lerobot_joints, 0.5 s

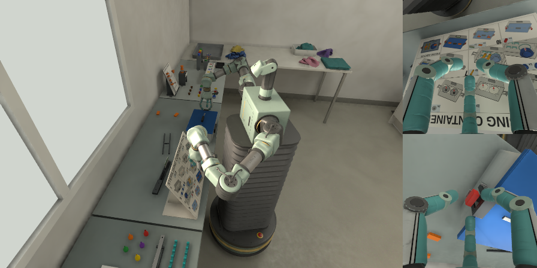R joints 60 103 -86 105 -105 75 86, 249 -579 114, 0 9 -100, 29 95 9, 45, tips 0 -28 147, 25 13 147, -30 18 147. L joints 79 48 -69 124 -127 121 126, 398 182 238, -4 -14 -99, -4 99 -13, 24, tips 0 20 147, 18 -10 147, -18 -10 147. Torso joints 440. Base. Camera 495 1042 1143, -10 -77 -63, -99 11 2
{"right_j1.pos": 60.4, "right_j2.pos": 103.1, "right_j3.pos": -86.3, "right_j4.pos": 105.1, "right_j5.pos": -105.2, "right_j6.pos": 75.0, "right_j7.pos": 85.7, "right_grip.pos": 32, "right_thumb_x.pos": 0.0, "right_thumb_y.pos": -27.8, "right_thumb_z.pos": 146.6, "right_index_x.pos": 25.3, "right_index_y.pos": 12.6, "right_index_z.pos": 146.8, "right_middle_x.pos": -30.2, "right_middle_y.pos": 18.3, "right_middle_z.pos": 146.8, "left_j1.pos": 78.5, "left_j2.pos": 47.6, "left_j3.pos": -69.0, "left_j4.pos": 123.5, "left_j5.pos": -126.6, "left_j6.pos": 120.6, "left_j7.pos": 126.3, "left_grip.pos": 17, "left_thumb_x.pos": 0.0, "left_thumb_y.pos": 19.5, "left_thumb_z.pos": 146.7, "left_index_x.pos": 17.6, "left_index_y.pos": -10.2, "left_index_z.pos": 146.9, "left_middle_x.pos": -17.6, "left_middle_y.pos": -10.4, "left_middle_z.pos": 146.8, "t1.pos": 439.9, "forward.pos": 0.0, "left.pos": 0.0, "turn_left.pos": 0.0}

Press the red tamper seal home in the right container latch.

{"right_j1.pos": 62.0, "right_j2.pos": 104.5, "right_j3.pos": -83.5, "right_j4.pos": 112.0, "right_j5.pos": -114.5, "right_j6.pos": 80.4, "right_j7.pos": 93.7, "right_grip.pos": 29, "right_thumb_x.pos": 0.0, "right_thumb_y.pos": -28.0, "right_thumb_z.pos": 146.6, "right_index_x.pos": 24.9, "right_index_y.pos": 14.0, "right_index_z.pos": 147.1, "right_middle_x.pos": -24.2, "right_middle_y.pos": 14.3, "right_middle_z.pos": 146.8, "left_j1.pos": 78.7, "left_j2.pos": 47.5, "left_j3.pos": -69.0, "left_j4.pos": 123.5, "left_j5.pos": -126.5, "left_j6.pos": 120.8, "left_j7.pos": 126.3, "left_grip.pos": 17, "left_thumb_x.pos": 0.0, "left_thumb_y.pos": 19.4, "left_thumb_z.pos": 146.7, "left_index_x.pos": 17.2, "left_index_y.pos": -10.6, "left_index_z.pos": 146.8, "left_middle_x.pos": -17.8, "left_middle_y.pos": -9.8, "left_middle_z.pos": 146.7, "t1.pos": 438.6, "forward.pos": 0.0, "left.pos": 0.2, "turn_left.pos": 0.0}
